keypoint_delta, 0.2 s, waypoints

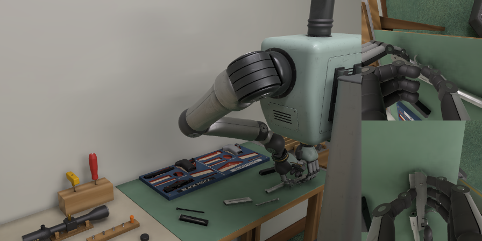R 524 718 1388, 1 100 0, 61 -1 -79, 15, tips 0 -17 144, 23 15 146, 0 15 146, -23 14 146. L 455 698 1326, 46 82 34, -67 58 -47, 1, tips 0 7 148, 23 -11 108, 0 -11 108, -23 -11 109. Base. Camera 739, 0 32 95, 100 0 0

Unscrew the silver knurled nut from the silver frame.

R515500509509500490491500513t500516493i500493498m500491497r500490496 L529507520503497503496502499t500493497i500500500m500500500r500500500 B500500500
